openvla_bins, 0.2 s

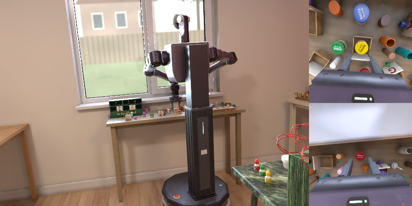R 471 -22 2252, 4 91 42, 99 -9 12, 46. L 203 61 2125, 7 98 18, 99 -9 13, 51. Base. Camera 481, -7 -98 -17

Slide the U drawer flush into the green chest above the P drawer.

128 128 128 128 128 128 107 128 123 127 128 128 128 100 128 128 128
